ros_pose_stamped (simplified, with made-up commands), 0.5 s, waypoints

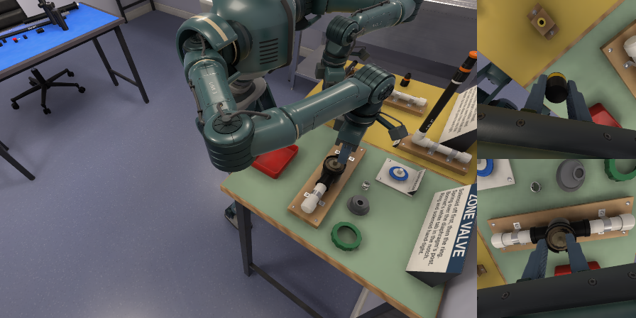R 432 -139 122, 1 0 -100, 10 -99 0, 29. L 276 50 112, 0 0 -100, 59 -80 0, 29. Base. Camera 522 -623 638, -44 45 -77, 76 65 -6
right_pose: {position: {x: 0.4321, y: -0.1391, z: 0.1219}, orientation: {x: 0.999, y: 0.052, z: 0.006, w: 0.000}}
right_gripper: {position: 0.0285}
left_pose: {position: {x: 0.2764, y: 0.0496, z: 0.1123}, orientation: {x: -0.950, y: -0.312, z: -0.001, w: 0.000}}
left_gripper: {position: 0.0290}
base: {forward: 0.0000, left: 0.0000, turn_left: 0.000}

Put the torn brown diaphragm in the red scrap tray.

right_pose: {position: {x: 0.4181, y: -0.1449, z: 0.1250}, orientation: {x: 0.999, y: 0.052, z: 0.003, w: 0.001}}
left_pose: {position: {x: 0.2763, y: 0.0497, z: 0.1128}, orientation: {x: -0.950, y: -0.312, z: -0.002, w: 0.000}}
left_gripper: {position: 0.0000}
